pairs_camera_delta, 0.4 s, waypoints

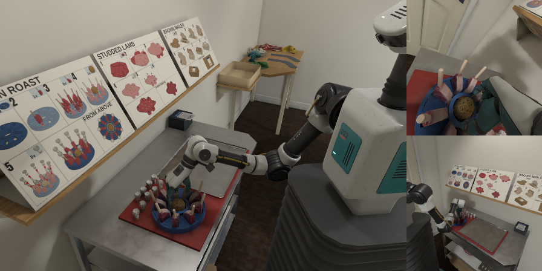R -99 242 1063, -3 84 54, -80 30 -51, 45, tips 15 4 124, 15 84 126, 7 44 74, -10 40 66, -22 40 59. Base. Camera 884, 3 -84 -54

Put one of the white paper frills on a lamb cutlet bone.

position x=-44 y=-57 z=+2 rotation rx=-0.5 ry=+13.8 rz=+8.5 grip=-5 thumb thumb_x=+0 thumb_y=+5 thumb_z=+1 index index_x=+0 index_y=+0 index_z=+0 middle middle_x=+0 middle_y=+0 middle_z=+0 ring ring_x=+0 ring_y=+0 ring_z=+0 little little_x=+1 little_y=+0 little_z=+1 | base forward=+0 left=+0 turn_left=+0.0
